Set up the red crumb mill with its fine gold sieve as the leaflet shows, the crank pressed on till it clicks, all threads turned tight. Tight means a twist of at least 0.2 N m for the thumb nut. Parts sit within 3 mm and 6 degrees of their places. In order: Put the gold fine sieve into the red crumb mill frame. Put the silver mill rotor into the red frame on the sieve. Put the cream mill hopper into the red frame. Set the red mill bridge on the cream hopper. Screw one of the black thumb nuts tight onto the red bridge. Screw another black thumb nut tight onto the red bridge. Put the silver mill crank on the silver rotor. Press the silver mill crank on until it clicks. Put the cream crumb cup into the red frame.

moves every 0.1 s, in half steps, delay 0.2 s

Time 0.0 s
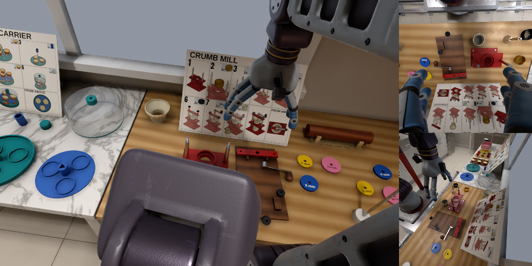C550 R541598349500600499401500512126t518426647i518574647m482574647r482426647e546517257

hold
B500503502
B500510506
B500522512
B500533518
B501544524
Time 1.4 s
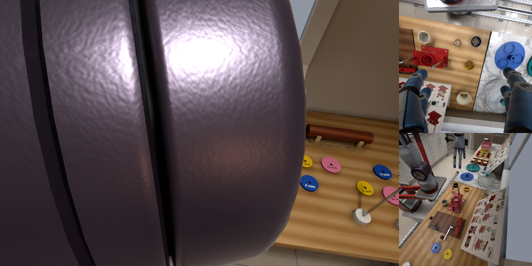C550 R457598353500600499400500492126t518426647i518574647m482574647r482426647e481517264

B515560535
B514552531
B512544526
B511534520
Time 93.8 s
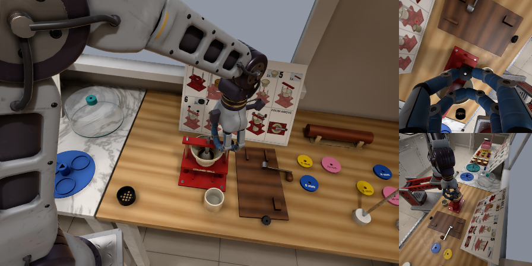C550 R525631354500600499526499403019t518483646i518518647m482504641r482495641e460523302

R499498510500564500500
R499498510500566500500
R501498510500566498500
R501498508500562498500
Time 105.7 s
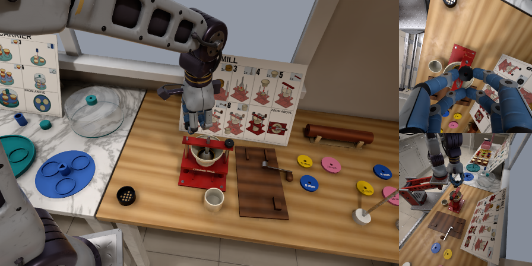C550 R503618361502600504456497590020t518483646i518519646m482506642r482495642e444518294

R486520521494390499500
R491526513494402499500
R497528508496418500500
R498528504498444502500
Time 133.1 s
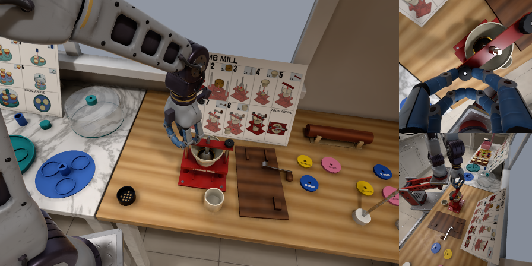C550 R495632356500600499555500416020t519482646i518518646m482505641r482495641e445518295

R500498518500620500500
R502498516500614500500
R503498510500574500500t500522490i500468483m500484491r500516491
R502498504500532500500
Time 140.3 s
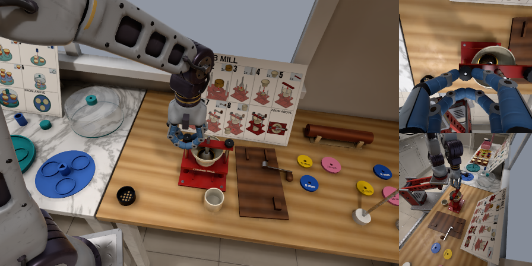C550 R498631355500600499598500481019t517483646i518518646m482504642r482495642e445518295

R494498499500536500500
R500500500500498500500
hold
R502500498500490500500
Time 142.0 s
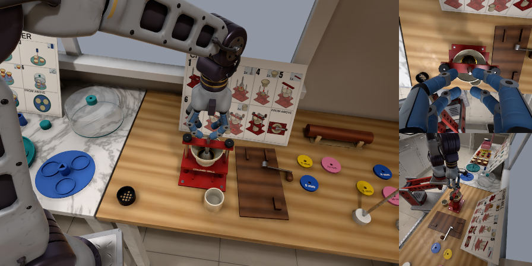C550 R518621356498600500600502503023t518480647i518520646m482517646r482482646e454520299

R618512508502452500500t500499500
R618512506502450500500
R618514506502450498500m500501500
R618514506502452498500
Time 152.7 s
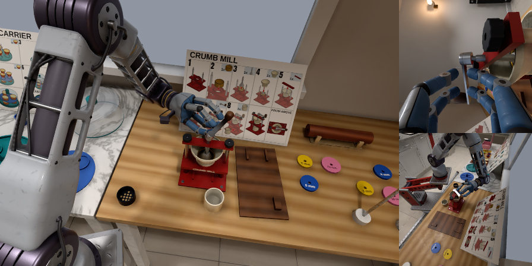C550 R519627367580500440500600499010t519483647i518510647m482507646r482483647e453550353

Rm500496499
Rm500504501
Rm500508502
Rm500508502
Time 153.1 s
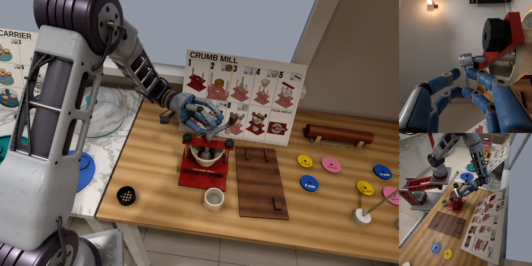C550 R519627367580500440500600499009t519484646i518509647m482500644r482484647e453550353

Ri500501500
R493500505
R485500512
R476500518
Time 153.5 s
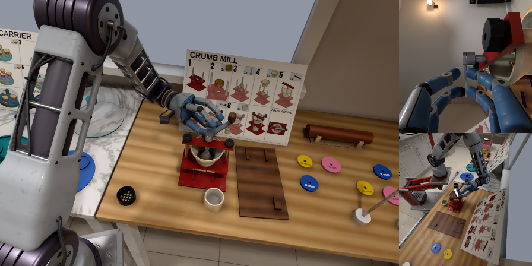C550 R518627368580500440500600499009t519484646i518509647m482508646r482484647e453550353

R472500519m500501500
R476500518
R483500512
R491500507
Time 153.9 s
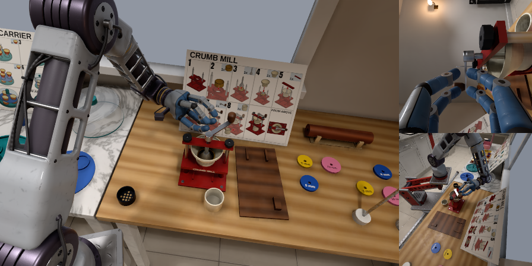C550 R513627371580500440500600499009t519484646i518510647m482509646r482484647e450551355

R498500502
hold
hold
hold
R500496500510500503500t500501500i500499500m500499500r500501500
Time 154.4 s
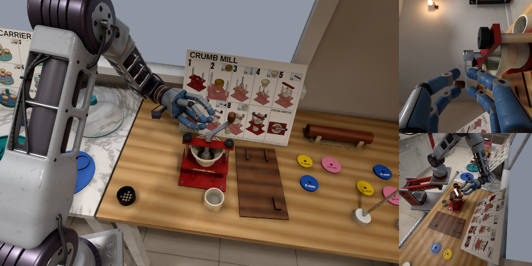C550 R512627372580500440500600499009t519484646i518510647m482509646r482484647e449551355

R500490500519500506500t500504500i500495500m500496500r500504500
R500482498533500508500t500505500m500495500r500505500
R502478498545502509500t500505500i500495500r500505500
R503472494555506512500t500505500r500505500
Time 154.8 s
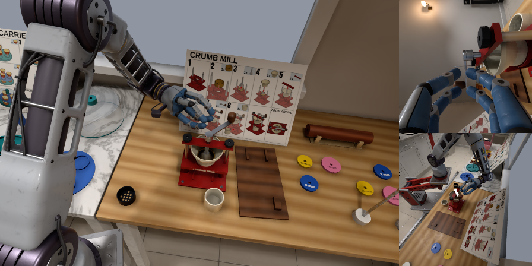C550 R512626372580507441497600508005t519486646i518507647m482508647r482486647e449549353

R503472492561510516500t500505500i500499500r500505500
R503474488564514519500t500505500m500499500r500505500
R505476486564518519500t500505500r500506500
R508480483562522519500t500504498i500493497m500494497r500506497
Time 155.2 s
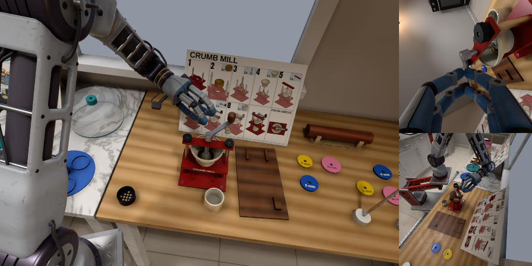C550 R513622371574541446489586550000t519492647i518506647m482505647r482491647e447534336

R510482481560524520500t500504498m500493497r500506497
R510486479558526522500t500504498r500506497
R510488477558530524500
R511492473554532526500
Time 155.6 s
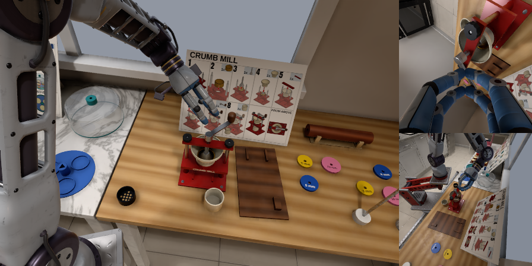C550 R514619367558570459491556583000t519493647i518505647m482505647r482493647e447525319

R513492469551534527500
R515498467549536529500t500504498i500494497
R515500467545538531500m500495498r500506498
R513504469539534528500
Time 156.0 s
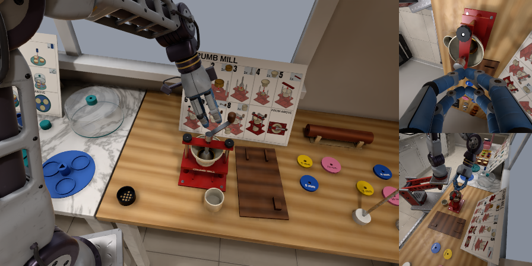C550 R516618362535591478506522597000t519493647i518505647m482505647r482492647e448520304

R511504471532530525500t500503498r500505497
R508504477522522520500
R507504487513514513500i500495497
R503502492507508507500r500505498
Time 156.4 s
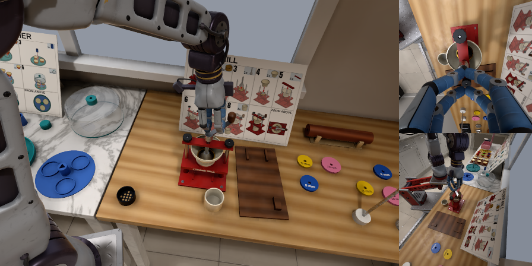C550 R517620357515599494525502597000t519493646i518505647m482505647r482492646e449519298

Ri500495498
Ri500495498
R500500502m500496498
Ri500495498r500505498
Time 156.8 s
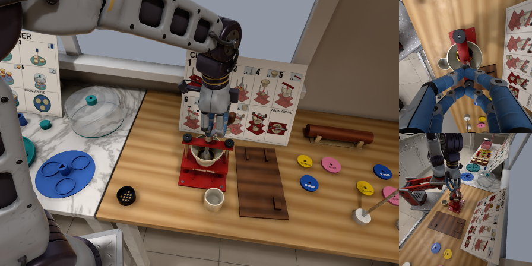C550 R518620356511599497528500596000t519493646i518505647m482505647r482492646e449519297

R500502500t500503499
R500506500
R500510500
R500512500
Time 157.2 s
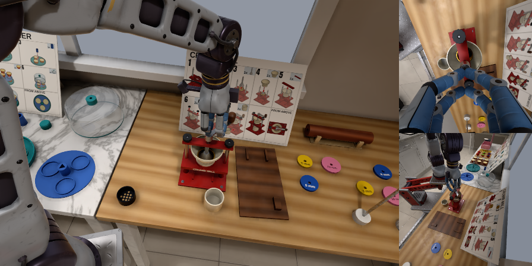C550 R518620356511599497528500596000t519493646i518505647m482505646r482492646e449519297

R500512500t500502498i500496498
R500512500
R500512500
R500514500r500504498
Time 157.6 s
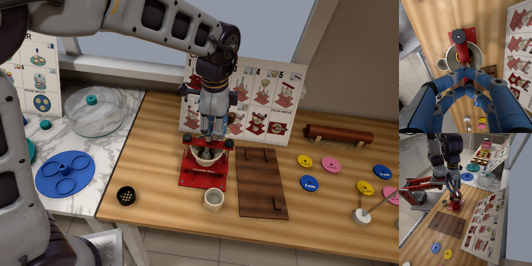C550 R518622356511599497528500596000t519493646i518505646m482505646r482492646e450519298

R500516500498500500500t500516492i500478487m500478486r500523487
R498520500t500529482i500462471m500462469r500539470
R498524500t500535475i500455459m500455458r500546459
R500528500t500534476i500455460m500456460r500546460
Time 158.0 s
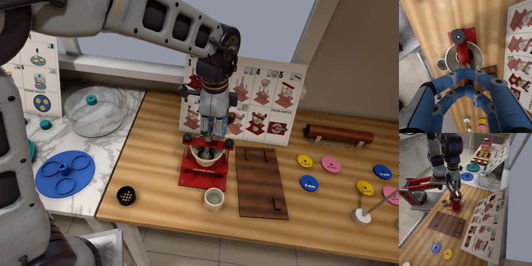C550 R518623356511599496528500596000t519494644i518504645m482503645r482493645e451520298

R500530500t500533477i500455461m500456461r500545461
R500500502t500496503i500502503m500502503r500499502
Rt500498503i500501503r500502502
R500502500t500500502i500500502m500501501
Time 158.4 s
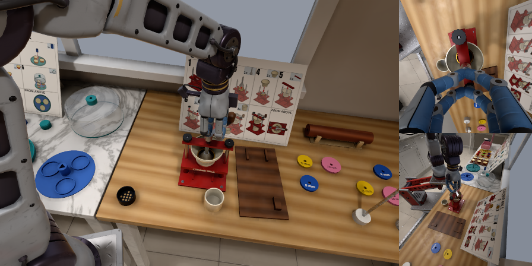C550 R518623356510599497528501596000t518494645i518504645m482503645r482493645e451520298

Rt500503500i500499500m500497499r500504499
Rt500516492i500477487m500475486r500525486
R500506500500500500500t500528481i500461470m500459469r500541469
R500500500t500535473i500453457m500453456r500548456
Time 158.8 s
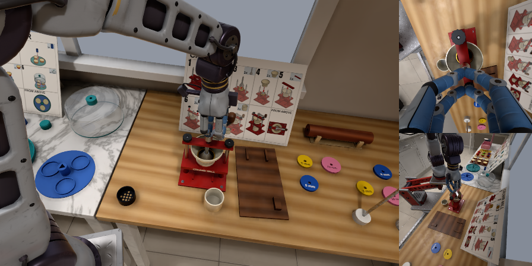C550 R518623356511599496528500596000t519493647i518505646m482505647r482494647e450520298

R500484500t500534475i500454458r500547457
R501472510500500502500m500454458
R503468532501500508500r500547458
R502482559503500510500
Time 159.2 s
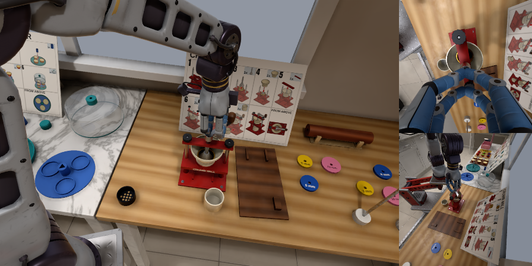C550 R518620357510599496528500596000t519495645i518504646m482503646r482495646e450519298

R502504577503500510500
R506520581503506510500
R515524572503518508500
R529516545503544506500t500530477i500456461m500457461r500544461
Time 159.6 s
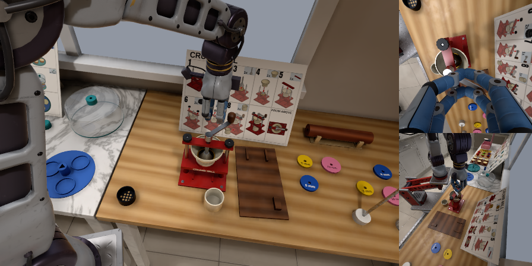C550 R518620371503600498529501596000t519495645i518504646m482503646r482495646e457523307

R545510511504576502500t500525483i500463471m500463470r500538470
R556504480502602500500t500519487i500470479m500470478r500531478
R556500460502612498500t500512492i500479487m500479486r500522486
R549500455500606498500t500505496i500488493m500488492r500512492
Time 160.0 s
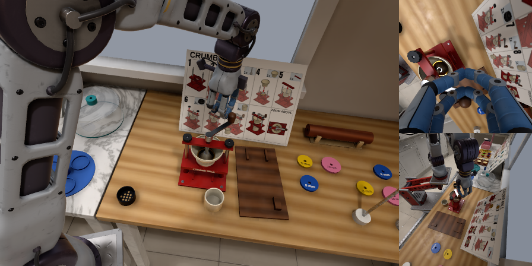C550 R526622375500600499569501572000t519494645i518504646m482504646r482494646e464527312

R537498454500594498500t500499499i500499499m500499498r500502498
R526498461500576498500t500499500i500501500m500499499r500501499
R517498470500554498500m500499499
R508500483500532500500
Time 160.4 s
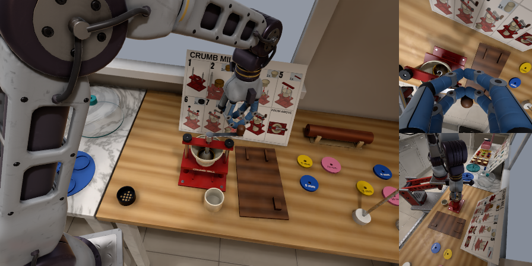C550 R534622366500600499599500514000t519491645i518504645m482506645r482493646e466527309

R503502492500514500500t500505497i500492496m500492495r500508495
Rt500519489i500474482m500473482r500527482
R500500500t500525483i500466473m500465473r500535473
Rt500518490i500475483m500474483r500526483
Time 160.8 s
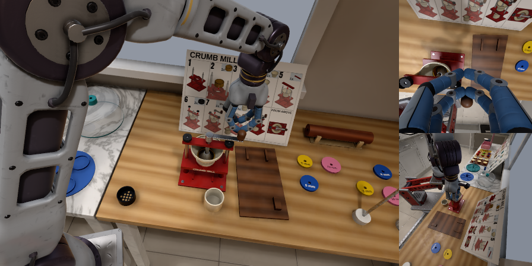C550 R535622364500600499600500499000t519492644i518503644m482505644r482494644e466526308

Rt500510494i500484491m500484490r500516490
Rt500503498i500494497m500493497r500507497
Rt500497501i500503502m500502501r500498501
Rt500497501m500502501r500498501
hold
Rt500510495i500486492m500486492r500514492
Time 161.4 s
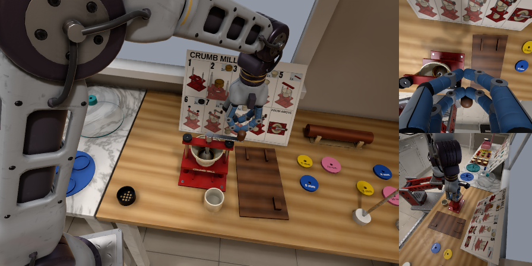C550 R535622364500600499600500499000t519489644i518505645m482507644r482492645e466526308

Rt500525485i500467475m500468476r500532476
Rt500532477i500459461m500459462r500541462
Rt500525484i500466472m500467473r500534473
Rt499518489i500474481m500475482r500526482
Rt499511493i500482488m500483489r500518489
